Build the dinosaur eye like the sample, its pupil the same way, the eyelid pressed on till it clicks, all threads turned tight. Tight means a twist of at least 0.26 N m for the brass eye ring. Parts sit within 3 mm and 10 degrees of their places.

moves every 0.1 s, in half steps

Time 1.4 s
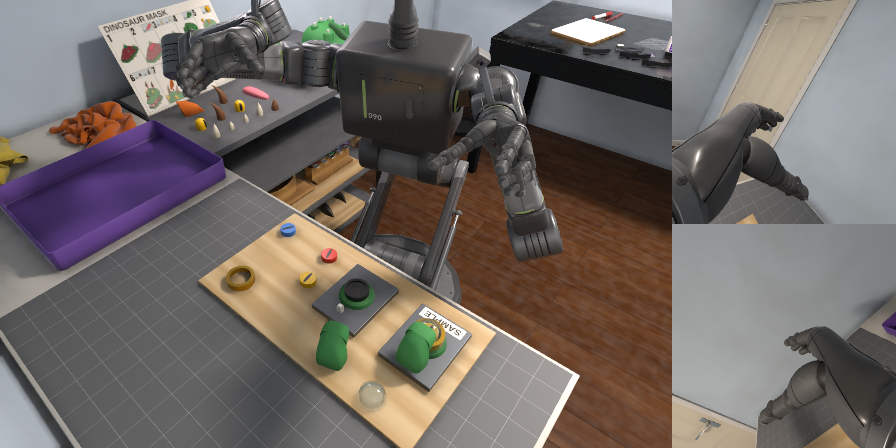C542 R451576427523510403403501477096t515488623i521606624m504606625r487607622l472604602e406605517 L541590376425517436446539574096t515512623i521394624m504394625r487393622l472396602e597663420

R501498503 L501498503
B500503494
B502511480
B504521462
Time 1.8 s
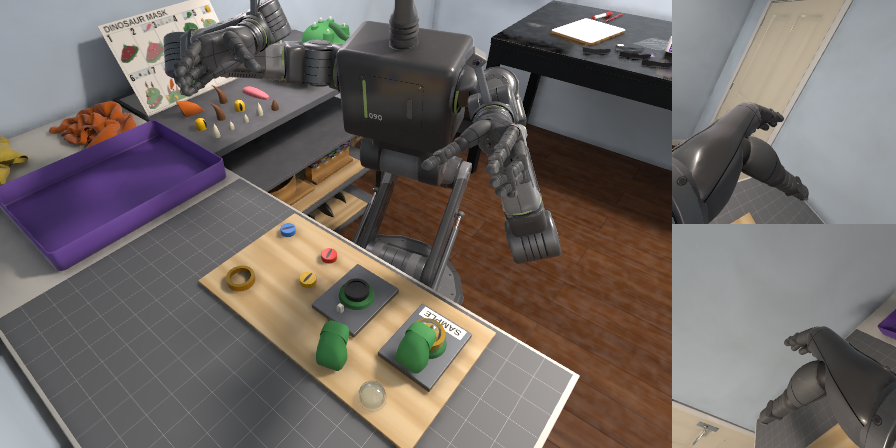C542 R449576430519510402402501481096t515488623i521606624m504606625r487607622l472604602e407605519 L537589376423517439448540576096t515512623i521394624m504394625r487393622l472396602e596663417

B506529447
B506534437
B506535436
B506531443
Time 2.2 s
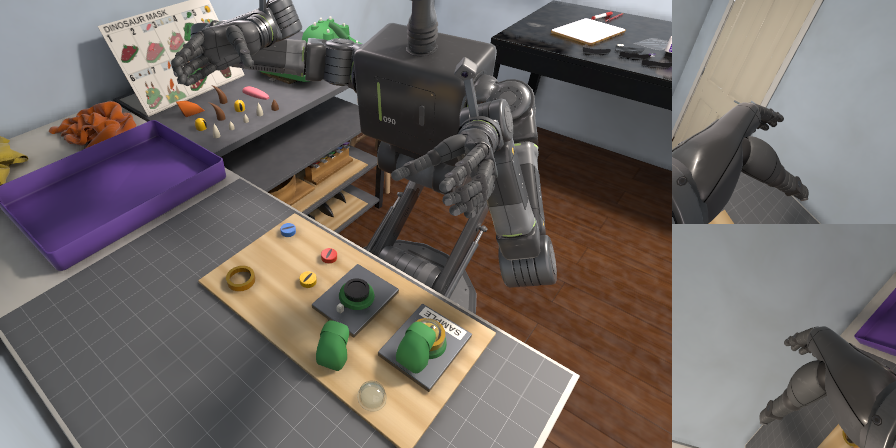C542 R446576437502511401400501498096t515488623i521606624m504606625r487607622l472604602e419605533 L523590369413517453462539584096t515512623i521394624m504394625r487393622l472396602e588663402

B505523457
B503513475
hold
hold
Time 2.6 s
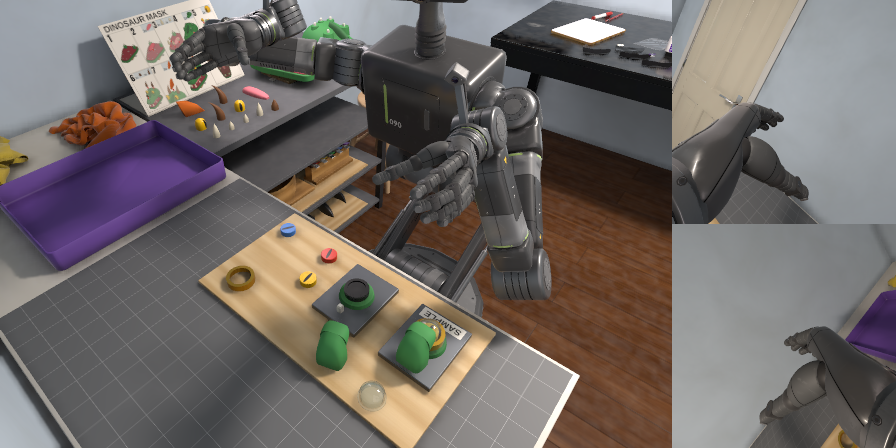C542 R444577440496511401400501504096t515488623i521606624m504606625r487607622l472604602e425605540 L517590367411517458468539586096t515512623i521394624m504394625r487393622l472396602e582663394

hold
hold
hold
hold
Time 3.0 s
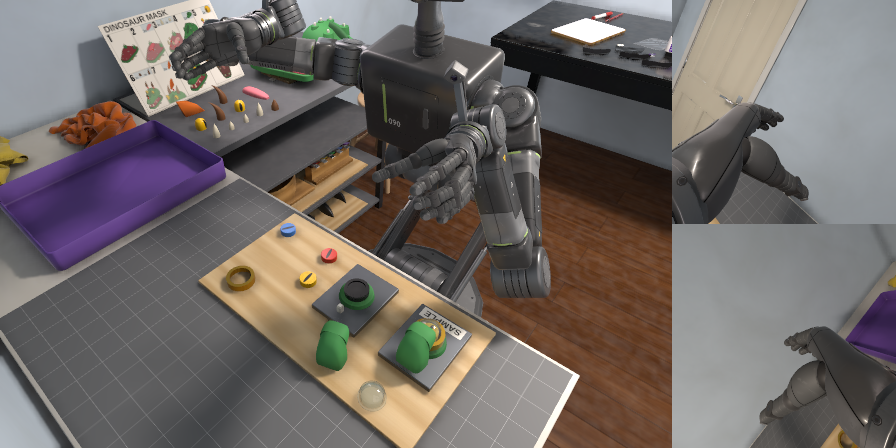C542 R444576441496510401400501504096t515488623i521606624m504606625r487607622l472604602e425605540 L517590368411517458467539586096t515512623i521394624m504394625r487393622l472396602e583663394

Li499500500m500507500r500502500
Li497500500m500533494r500520501l501508504
Li495500500m501555473r501551487l503537506
Li495500500m502550457r502562457l507561486
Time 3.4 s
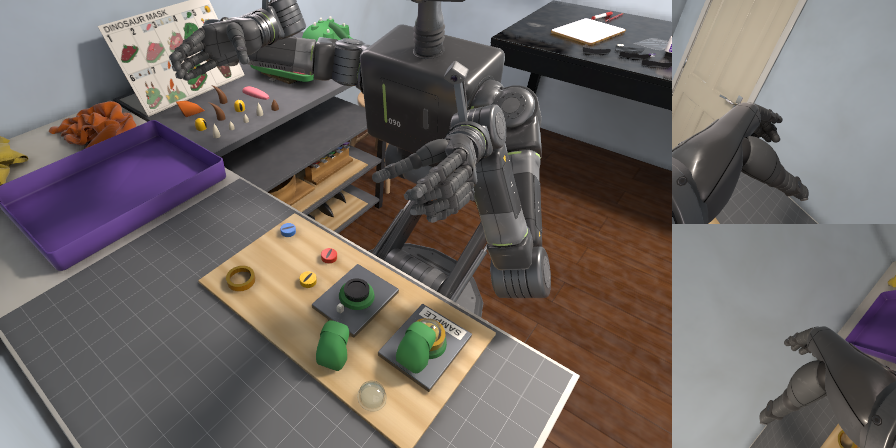C542 R444576441496510401400501504096t515488623i521606624m504606625r487607622l472604602e425605540 L517590368411517458467539586079t515512623i517395624m505441609r488433616l474421609e583663394

Lm502527461r502541448l506553460
Lr502514463l504526456
Lm500503492r501501487l500503474
Lm500500495l500500492
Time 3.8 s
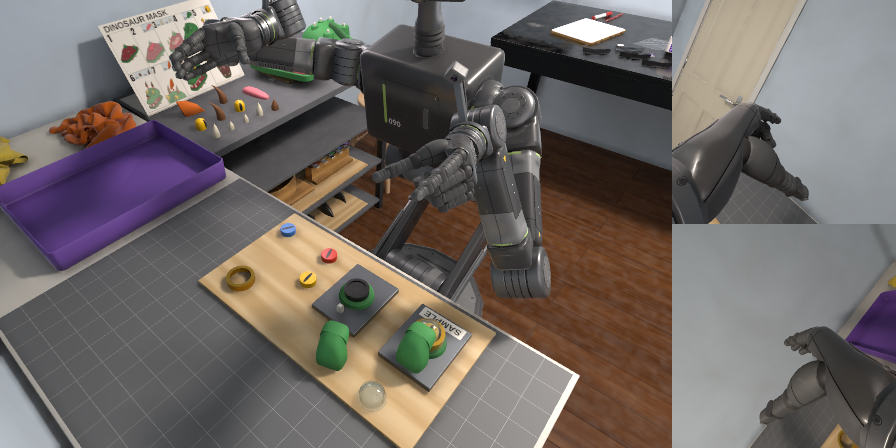C542 R444576441496510401400501504096t515488623i521606624m504606625r487607622l472604602e425605540 L517590367411517458467539586071t515512623i515395624m506457578r490460570l478461564e583663394

Lm500500496r500500496l501500495
L501498503
L496496505500502500500r500500498l500499497
L486496512498506499500r500500499e497494497
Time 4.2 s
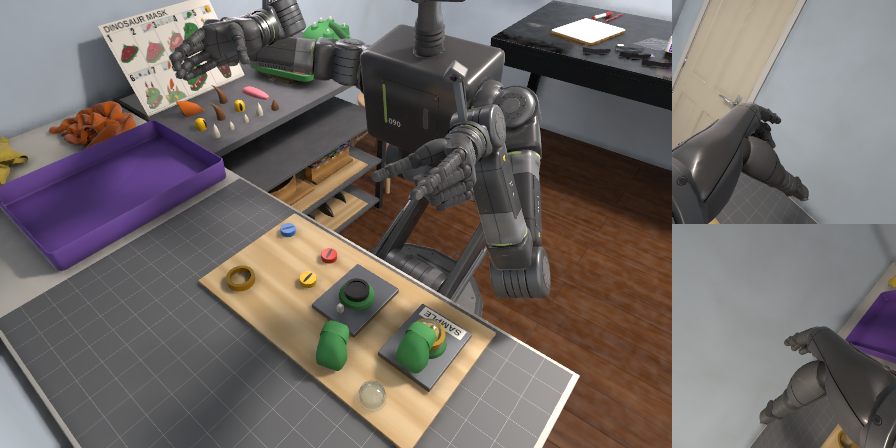C542 R444576441496510401400501504096t515488623i521606624m504606625r487607622l472604602e425605540 L516589368410517459468539586072t515512623i515395624m506457574r490460566l479461560e583663394

L472494521497510497500e496490494
L458494532495514496500e495484491
L444494542494520493500e492478488
L433500552493524491500e491474485
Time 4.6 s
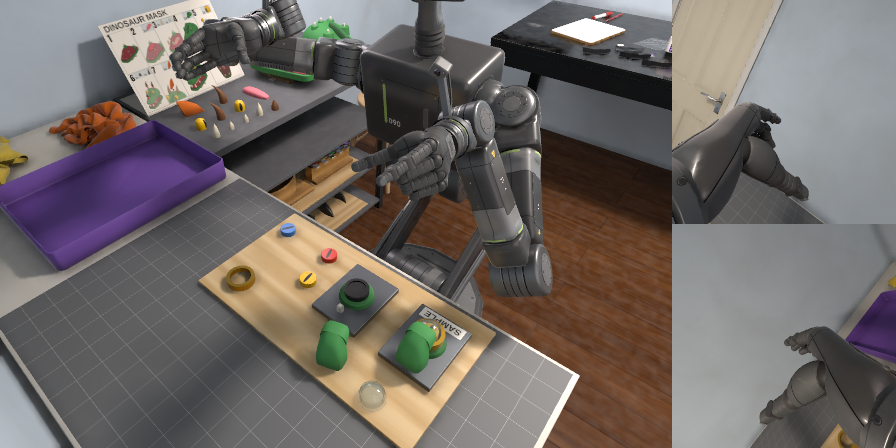C542 R444576441496510401400501504096t515488623i521606624m504606625r487607622l472604602e425605540 L507589375407520468479543588072t515512623i515395624m506457574r490460566l479461559e581660392

L424504562494528489500e490468483
L418510572494530489500e488464482
L413518579494532484500e488460482
L413528585492534482500e488454482
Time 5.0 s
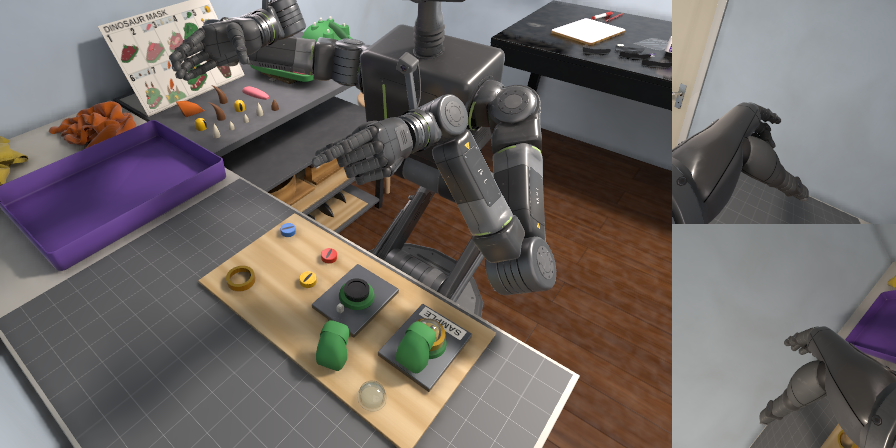C542 R444576441496510401400501504096t515488623i521606624m504606625r487607622l472604602e425605540 L489592390405528487502548588072t515512623i515395624m506457574r490460566l479461559e579653389

L416540586494536478500e491450481
L423554587497536475500e493448480
L428566585499534471500e492444482
L437578578500530470500e494442482
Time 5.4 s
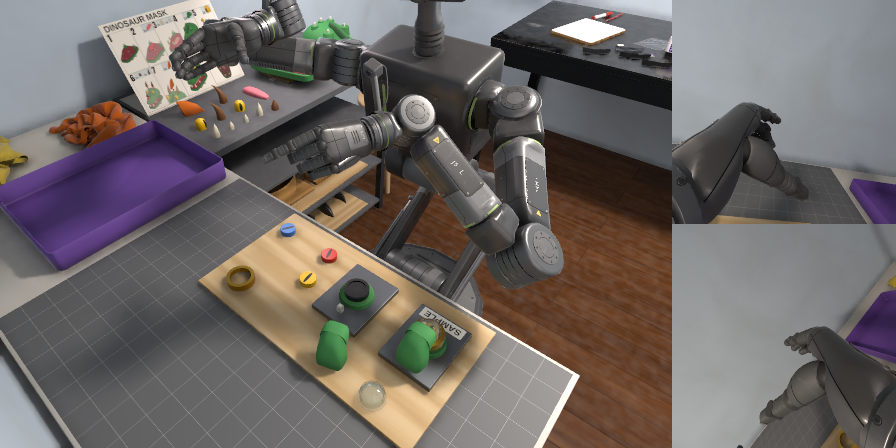C542 R444576441496510401400501504096t515488623i521606624m504606625r487607622l472604602e425605540 L473605407411544508530547583072t515512623i515395624m506457574r490460566l479461559e576642385

L450590568500526468500e498440484
L462600556503522467500e502440486
L474604541506518466500e502440490
L485606526506514466500e503442493
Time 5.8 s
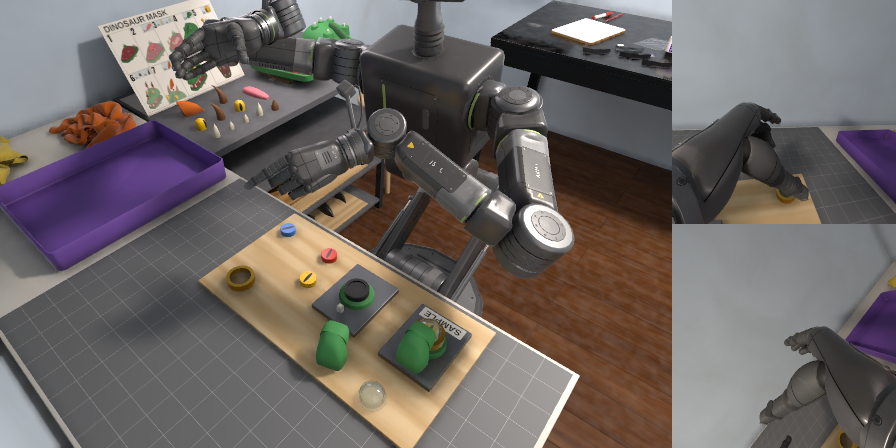C542 R444576441496510401400501504096t515488623i521606624m504606625r487607622l472604602e425605540 L466626418425563521551536578072t515512623i515395624m506457574r490460566l479461559e576631383

L496606514506508466500e505442493
L506600500508504466500e507444494
L515594489509500467500e508448497
L521588481509496469500e510450498
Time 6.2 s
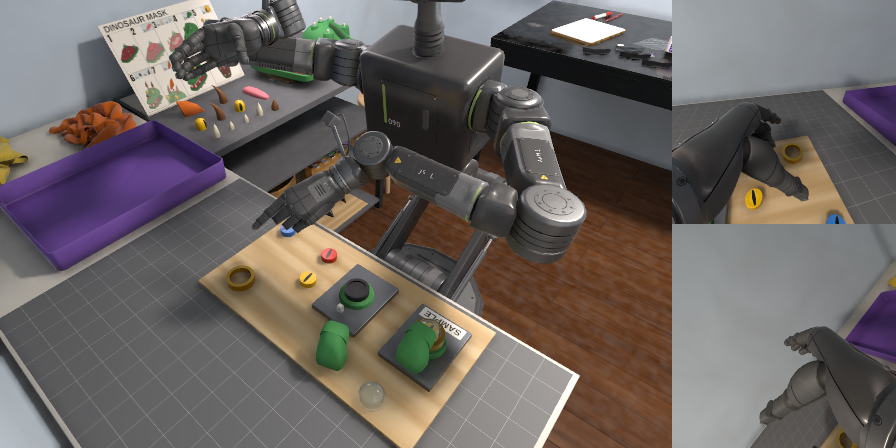C542 R443577441496510401400501504096t515488623i521606624m504606625r487607622l472604602e425605540 L468647418441577526559519579072t515512623i515395624m506457574r490460566l479461559e577620381

L526578474506494474500e508454501
L529570471506492476500e508460501
L530560469507490479500e508466501
L528548470505490483500e506470502
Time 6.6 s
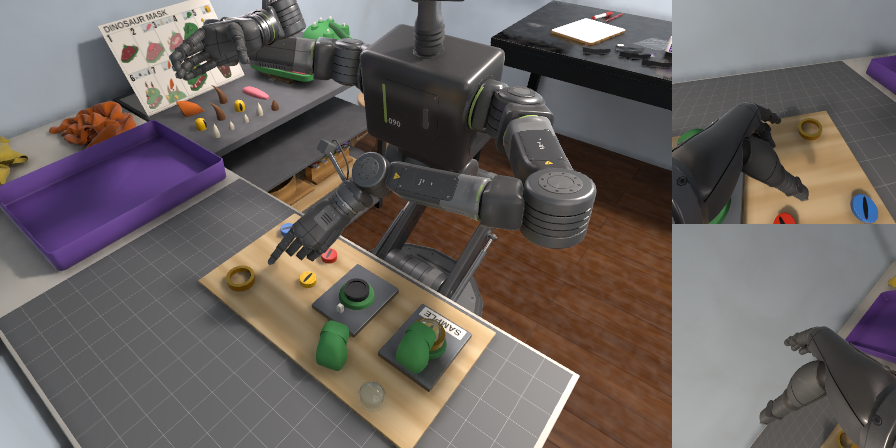C542 R444576441496510401400501504096t515488623i521606624m504606625r487607622l472604602e425605540 L474661412452584526556506583072t515512623i515395624m506457574r490460566l479461559e579612381

L524538473504492486500e506476500
L520528478503494488500e504478502
L515518485503494493500e504488500
L510508491502496496500e502492501
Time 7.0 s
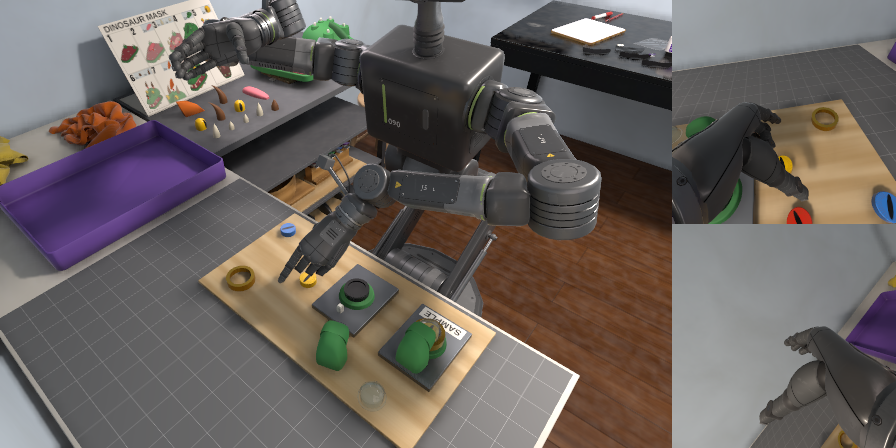C542 R444576441496510401400501504096t515488623i521606624m504606625r487607622l472604602e425605540 L477667407456586526552500585072t515512623i515395624m506457574r490460566l479461559e581608382

hold
hold
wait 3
L502496501
L503496503
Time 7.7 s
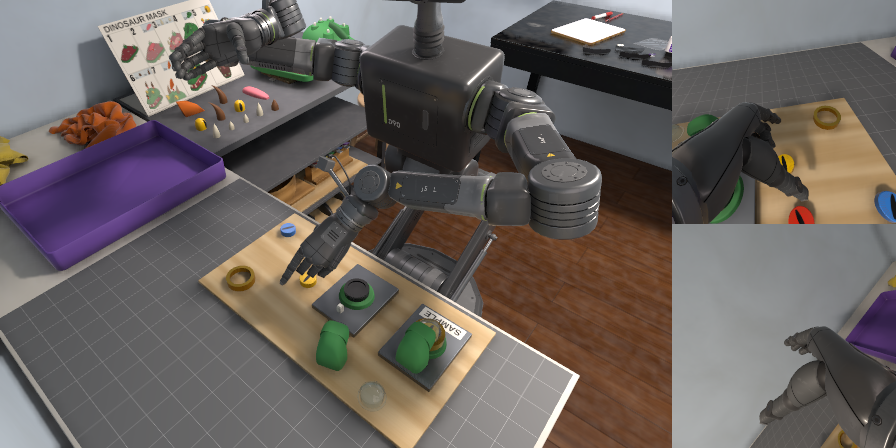C542 R444576441496510401400501504096t515488623i521606624m504606625r487607622l472604602e425605539 L478667407457586526552500585072t515512623i515395624m506457574r490460566l479461559e581608382

hold
hold
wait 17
L502500501t500495502i500511502
L502504501t500489502i500517502
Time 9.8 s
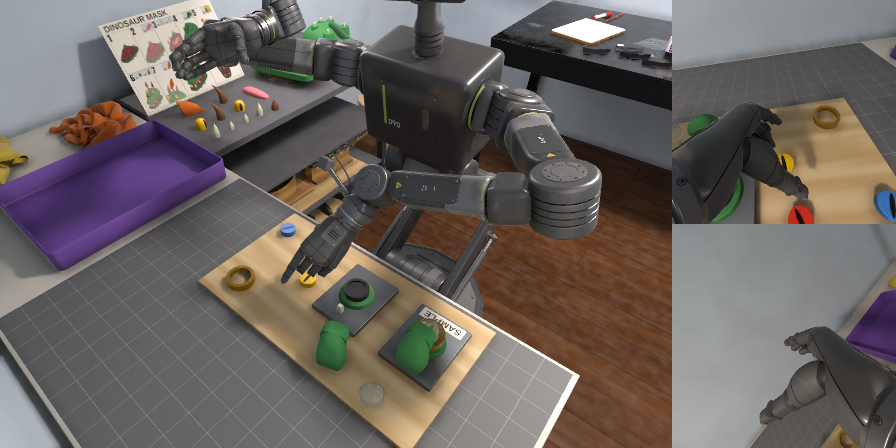C542 R444576441496510401400501504096t515488623i521606624m504606625r487607622l472604602e425605539 L478667408457586526552500585065t515509624i515401625m506457574r490460566l479461559e581608382

L504506500t500489501i500515501
L506508500t500488500i500511500
L509510499t500490500i500511500
L509514499t500489500i500504500
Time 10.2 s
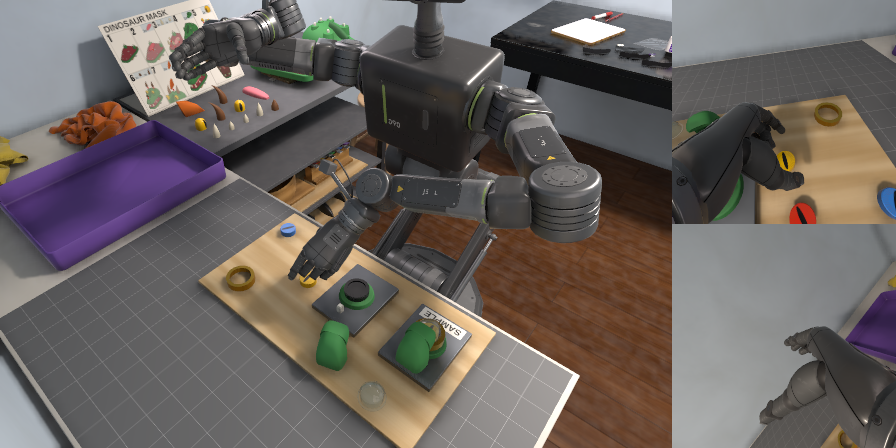C542 R444576441496510401400501504096t515488623i521606624m504606625r487607622l472604602e425605539 L479669407457586526552500585042t515495625i515418626m506457574r490460566l479461559e581609381

L512516498t500489500i500504500
L511516500t500497500i500505500
L511518500t501484498i502521497m500500497r500499498l500500498
L506516500t500499500i500501500m500499500r500499500l501500500
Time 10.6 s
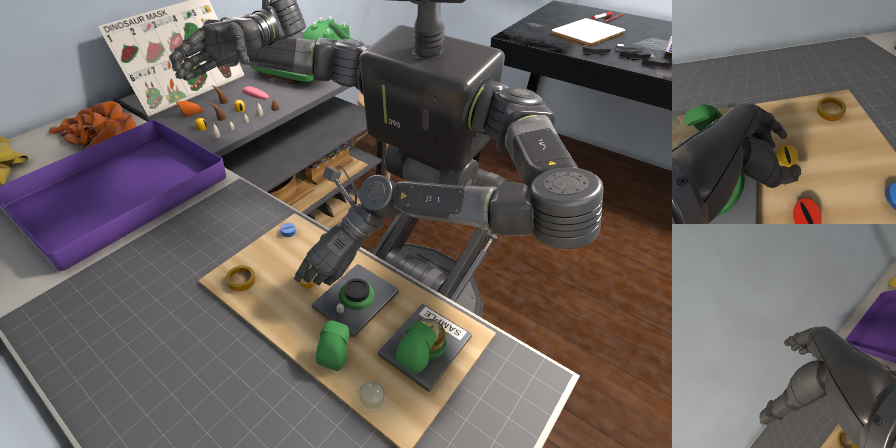C542 R444576441496510401400501504096t515488623i521606624m504606625r487607622l472604602e425605539 L480673407457586526552500585023t516482624i516431625m506457573r490460565l479461559e583612381

L504516500t500497500i500501500m500500501
L503514499t499504500i499491501r500500501l500500501
L503512499
L502510501e497500501
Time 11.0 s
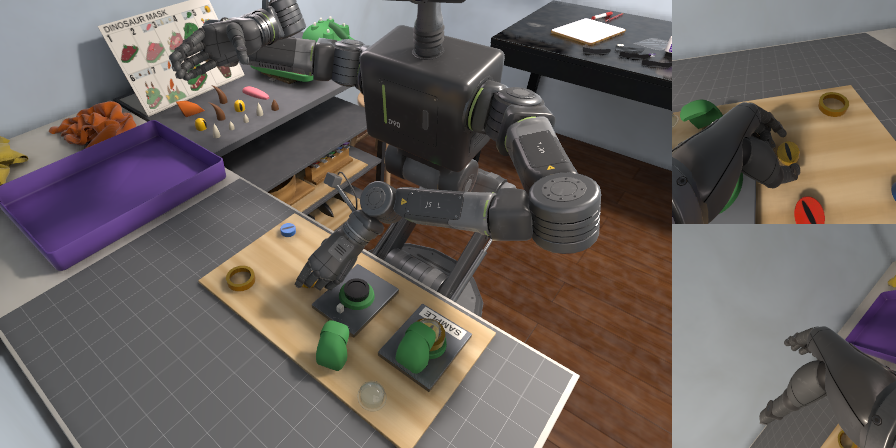C542 R444576441496510401400501504096t515488623i521606624m504606625r487607622l472604602e425605539 L481676407457586526552500585029t515484624i515423626m506457574r490459566l479461559e583614381

L502510501t500501500
L501508503i500499500
L503508503
L502504501
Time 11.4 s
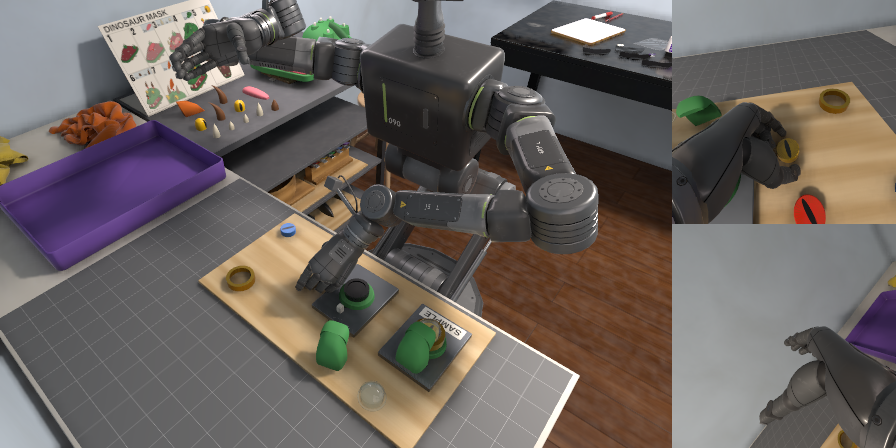C542 R444577441496510401400501504096t515488623i521606624m504606625r487607622l472604602e425605540 L481678407457586526552500585031t515485624i515422625m506457574r490459566l479461559e582615381

hold
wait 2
Lt500494500i500506500
Lt500489500i500511500
Lt500488500i500512500
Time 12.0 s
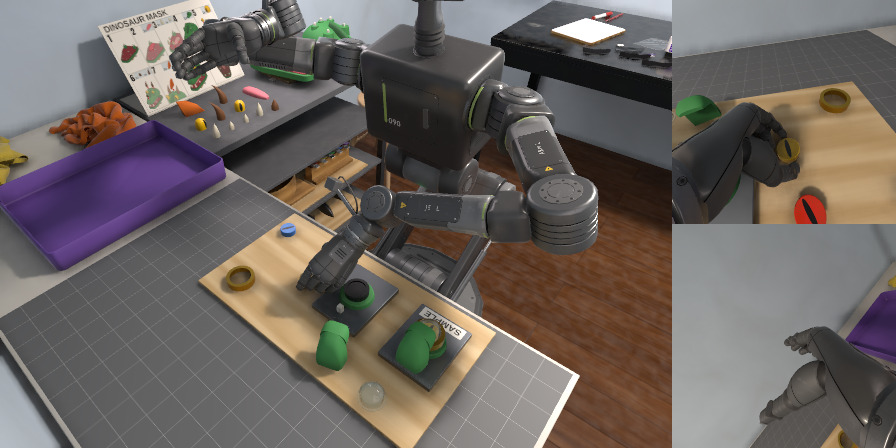C542 R444576441496510401400501504096t515488623i521606624m504606625r487607622l472604602e425605540 L481678407457586526552500585023t515480624i515427626m506457574r490459566l479461559e582615381

Lt500497499i500504499m500500499
Lt501494499i501507498m500500498r500500498l500500498
Lt501489498i501511497m500500497r500500497l501500497
L502490501t501488498m500500497
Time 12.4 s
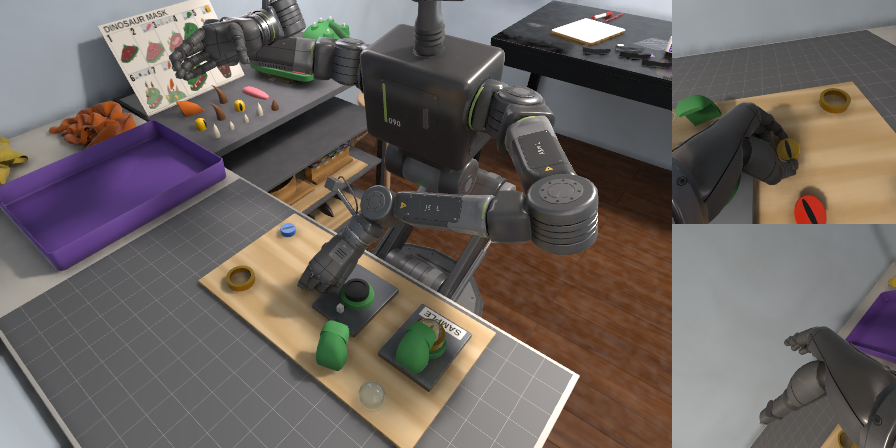C542 R444576441496510401400501504096t515488623i521606624m504606625r487607622l472604602e425605540 L481678407457586526552500585017t515476624i515431625m506457572r490460564l479461558e582615381

L502476501t501487497i501512497m500500497r500500497l501499497
L512458496500502500500m500500497r500500497
L530446486500506500500m500500497l500500498
L554444475500508500500i502513497m500500497r500500497l500500498e577462502
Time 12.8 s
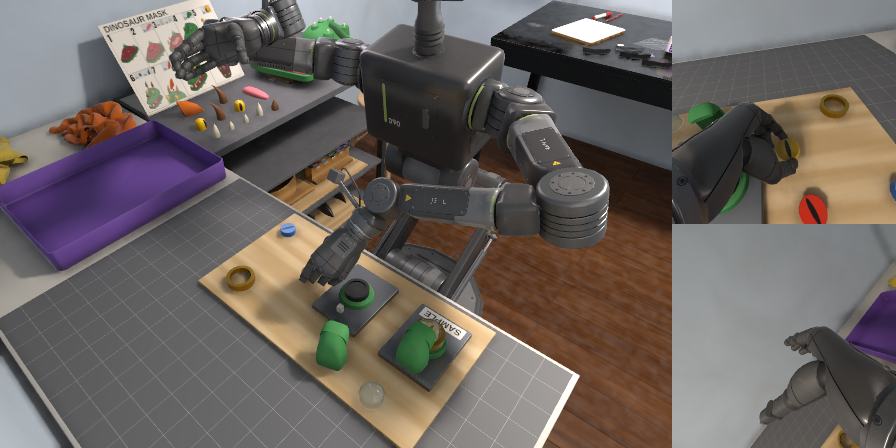C542 R443576441496510401400501504096t515488623i521606624m504606625r487607622l472604602e425605540 L483672406457586527554500584016t515475624i515431625m506457569r491460561l479460555e587611381

L576450462500510500500e600466509
L586462460500512500500m500500497r500499497l500499498
L581472462500512500500
L568486468500510500500
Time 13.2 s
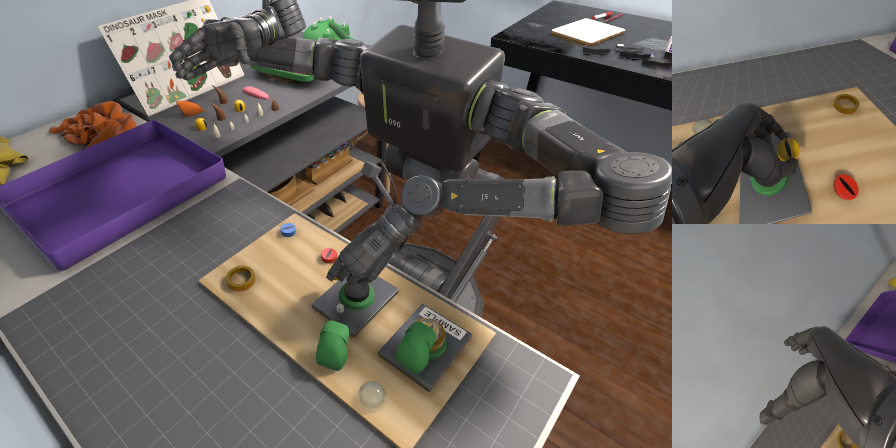C542 R444576441496510401400501504096t515488623i521606624m504606625r487607622l472604602e425605540 L499664398459586530560500580016t515476624i515431625m506456565r491459558l479459552e608607384

L551504476500508500500m500499498r499499499l500499499
L532516485500506500500
L516522494
L505518498m500499499r500499499l500500499
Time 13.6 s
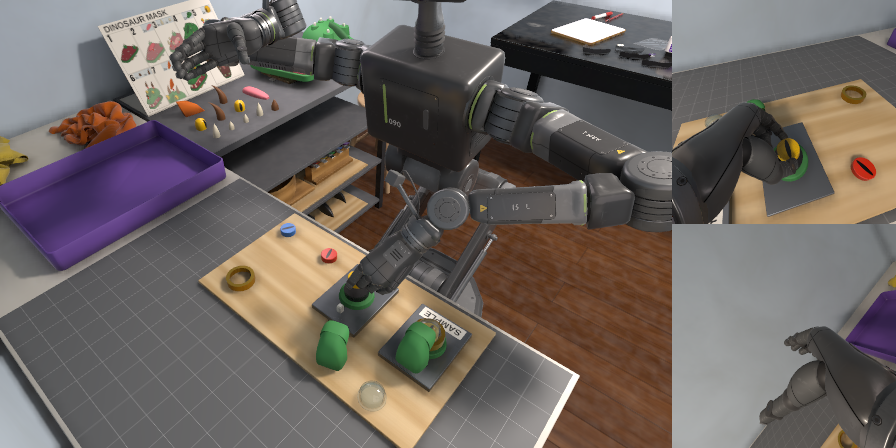C542 R444576441496510401400501504096t515488623i521606624m504606625r487607622l472604602e425605540 L506666395461586532563500578017t515476624i515431625m506456563r490458557l478458552e617609386

hold
hold
hold
L499500502501498498500
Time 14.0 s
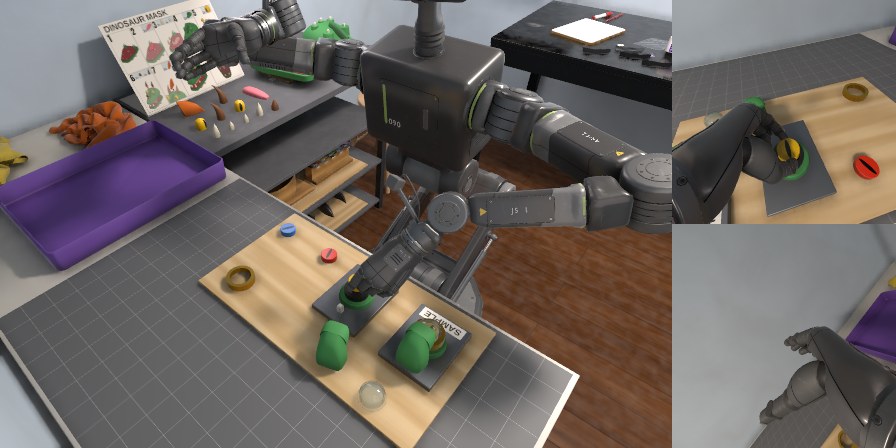C542 R444576441496510401400501504096t515488623i521606624m504606625r487607622l472604602e425605540 L506668395461586532563500578017t515476624i515431625m506455563r490457556l478458551e617610386

L498504504499496497500
R501498503 L499506502
L501506503
L502504501
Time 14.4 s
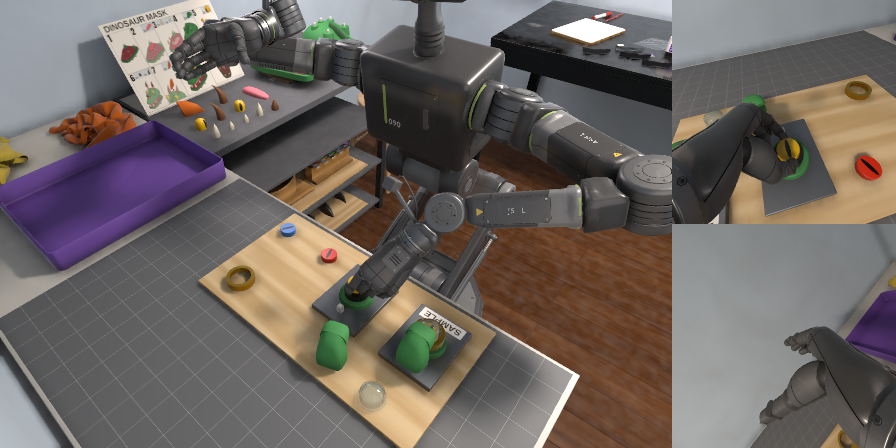C542 R444576441496510401400501504096t515488623i521606624m504606625r487607622l472604602e425605540 L506669395461587531562500579017t515476624i515431625m506455563r490457556l478458551e616610385

L501504503
L500504500e498496499
L499504502e496496498
L501502503e498498499
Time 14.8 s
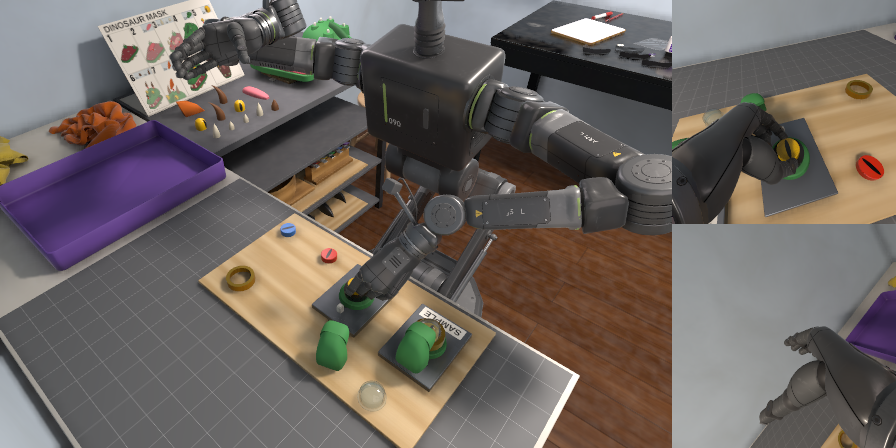C542 R444576441496510401400501504096t515488623i521606624m504606625r487607622l472604602e425605540 L506670395461587531562500579017t515476624i515431625m506455563r490457556l478458551e616610385

Le503502499
hold
hold
hold
L500498500t500494499i501506499
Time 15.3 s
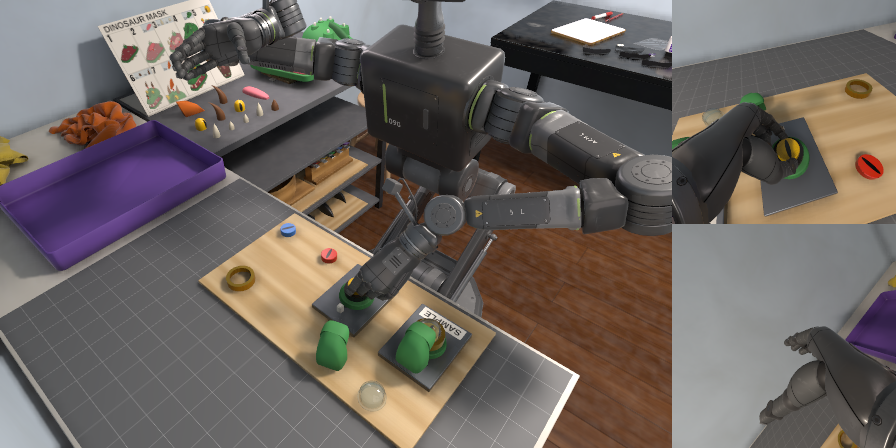C542 R444576441496510401400501504096t515488623i521606624m504606625r487607622l472604602e425605540 L506670395461587531562500579017t515476624i515431625m506455563r490457556l478458551e616610385

L500496500t500499500i500500501
Lt500501500i500499500
L501492503t500502500i500499500
L502482501t500502500i500498499
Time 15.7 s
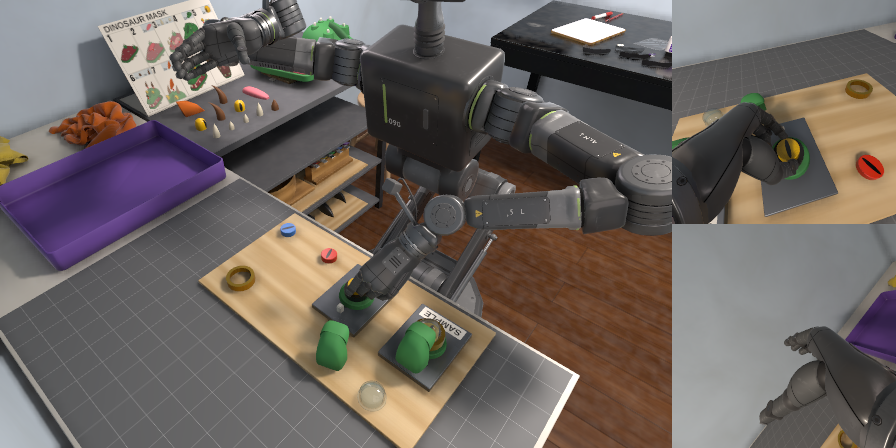C542 R444576441496511401400501504096t515488623i521606624m504606625r487607622l472604602e425605540 L506670395461587531562500579020t515477624i515430626m506455563r490457556l478458551e616610385

L502468496t500503500i500497500
L504460476501494503500t500508500i500492500m500501504r500500503l500501503
L505460452502486505500t500510500i500490500m500502507r500501504
L510468424504480506500m500502507r500502507l501502506
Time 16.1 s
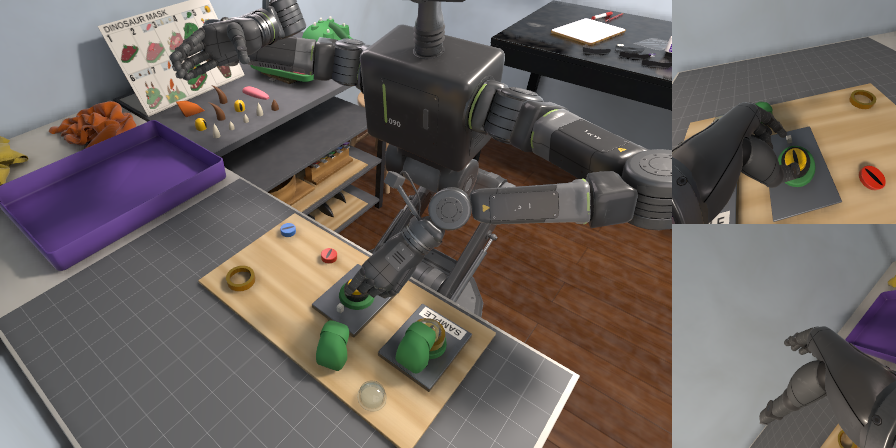C542 R444576441496510401400501504096t515488623i521606624m504606625r487607622l472604602e425605540 L506663390459586530558500581030t515485624i515422625m506456566r490458559l478459553e618608387

L511480407506476507500m500500506e517498507
L513488395505472509500m500500505r500500503l500500503e515500506
L513496395503472508500r500500502l500500502e506506502
L513500395503472508500m500500502r500500502e500506500
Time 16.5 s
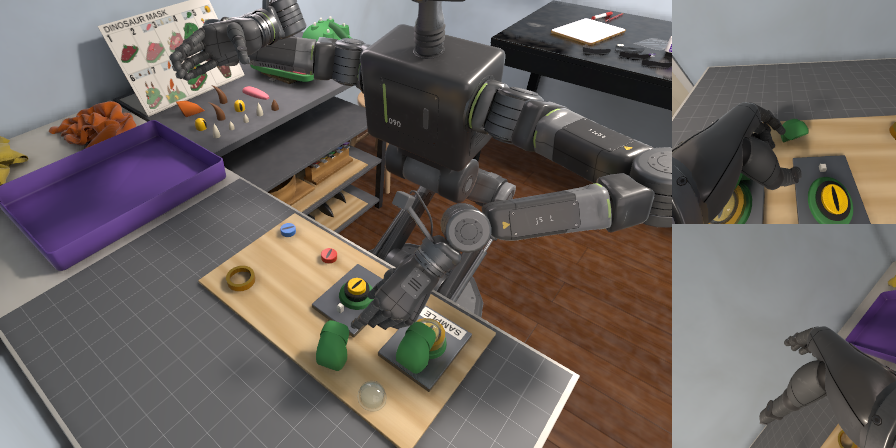C542 R444576441496510401400501504096t515488623i521606624m504606625r487607622l472604602e425605540 L508661370449583524543499590036t515488624i515418625m506457573r490459564l478460558e621608388

L512504399502472510500
L511506405502474510500r500500502l501500501
L511516416501476507500
L508522434500482504500
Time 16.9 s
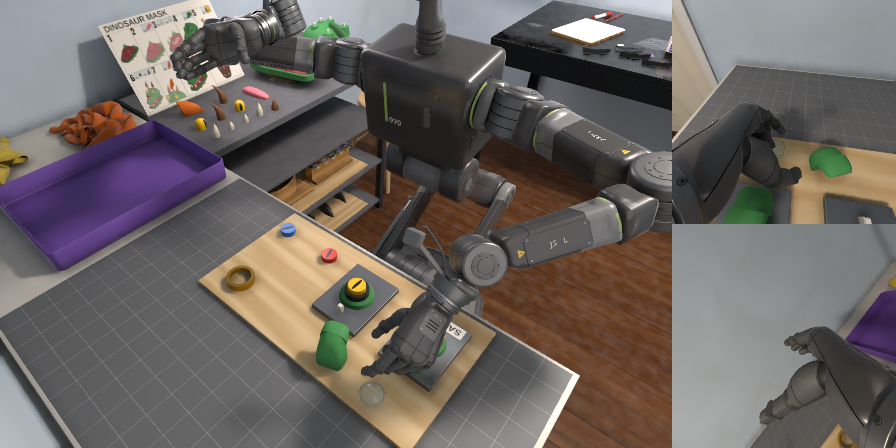C542 R444576441496510401400501504096t515488623i521606624m504606625r487607622l472604602e425605540 L510663350441579517526499596036t515489624i515418625m506457574r490459566l479461559e620610387

L506530455500486504500
L504534476
L501530492
L500518500
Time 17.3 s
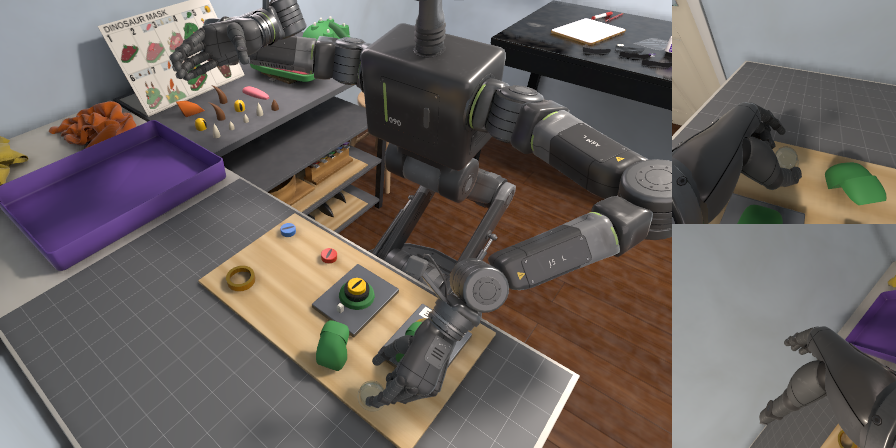C542 R444576441496511401400501504096t515488623i521606624m504606625r487607622l472604602e425605540 L511669343439578513520499598036t515489624i515418625m506457574r490459566l479461559e618613386

hold
hold
hold
hold
L501508503
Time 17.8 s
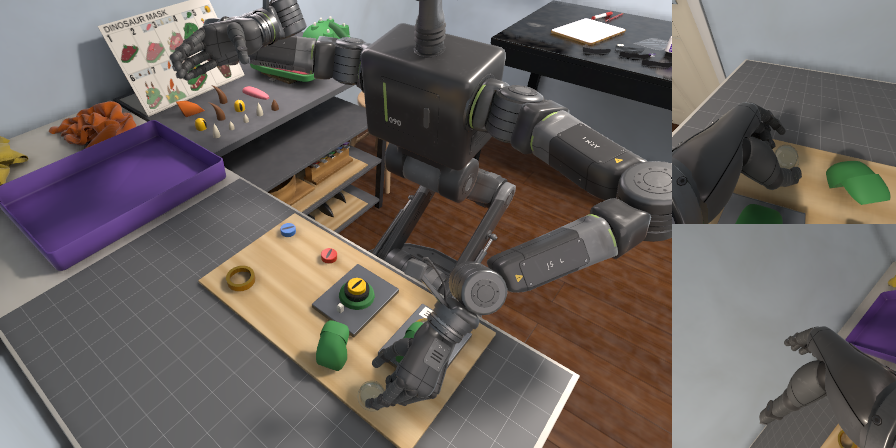C542 R444576441496510401400501504096t515488623i521606624m504606625r487607622l472604602e425605540 L511670343439578513520499598036t515489624i515418625m506457574r490459566l479461559e618614386

L501518503
L502530501499498502500e491508496
L500530500e491510496
L500528500
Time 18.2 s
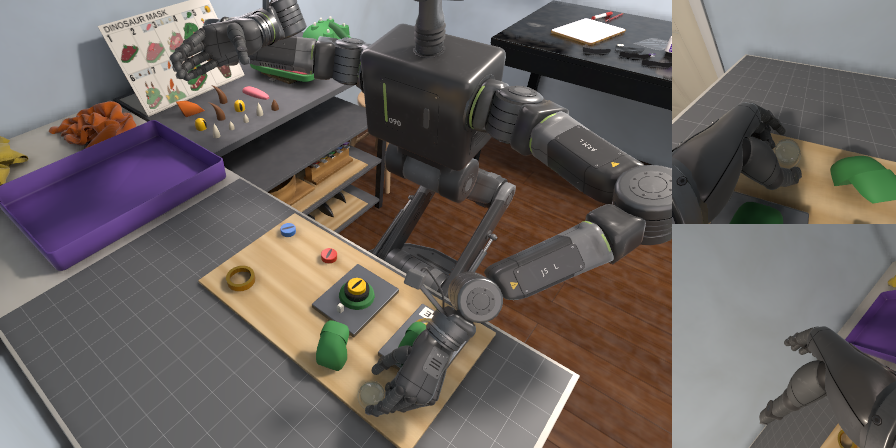C542 R444577441496511401400501504096t515488623i521606624m504606625r487607622l472604602e425605540 L511676343438577513520500598036t515489624i515418625m506457574r490459566l479461559e617615386

L501520503
L501510503
hold
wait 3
Lt500497500i500503500
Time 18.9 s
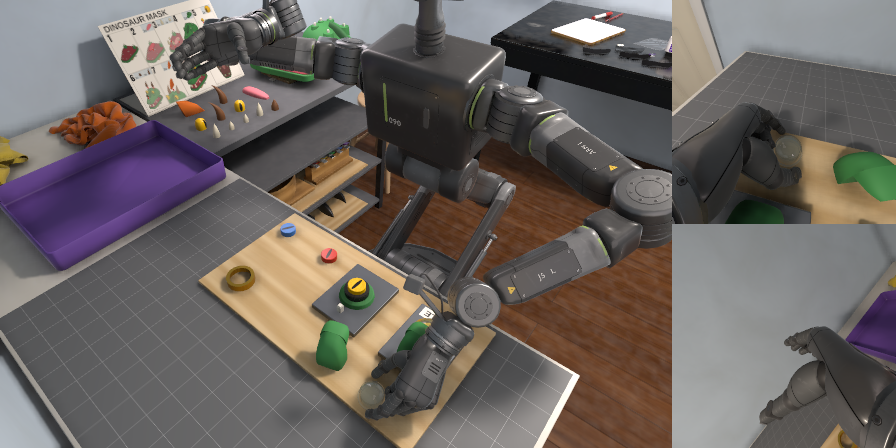C542 R444576441496510401400501504096t515488623i521606624m504606625r487607622l472604602e425605540 L511679343438577512520500598036t515489624i515418625m506457574r490459566l479461559e617617385

Lt500492500i500508500
Lt500488500i500512500
Lt500499500i500502500
Lt500495499i500505499m500500499r500500498l500500499
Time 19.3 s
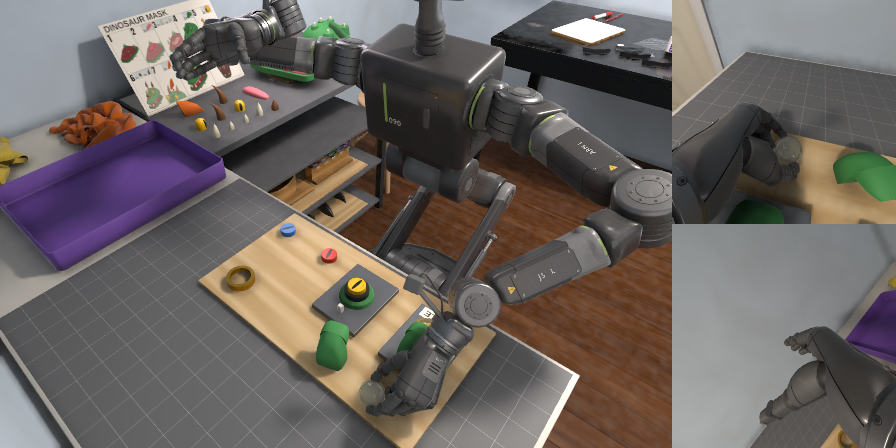C542 R444576441496510401400501504096t515488623i521606624m504606625r487607622l472604602e425605540 L511679343438577512520500598026t515482624i515425625m506457574r490459566l479461559e617617385

Lt501491498i501509498m500500497r500500497l500500497
L500494500t501487498i501513498
L499480502m500500497r500500497l501500497
L500462504t500488498i501512498m500500497r500500497
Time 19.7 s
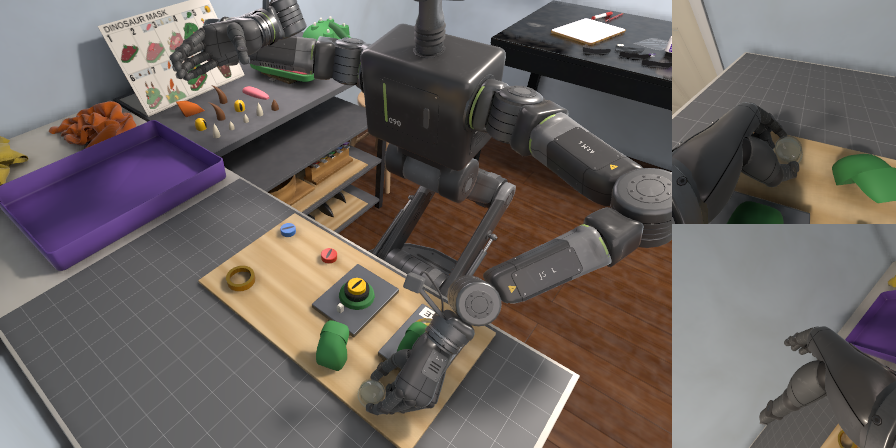C542 R444576441496511401400501504096t515488623i521606624m504606625r487607622l472604602e425605540 L511677343438577512520500598023t515480624i515427625m506456570r490459562l479461556e617616385

L500438515498504499500t501487498m500500497r500500497l501499498
L498424530498506499500m500500497r500500497l500500498
L494428560500512500500
L493446590500518500500i502512498m500500497r500499497l500500498e526480511
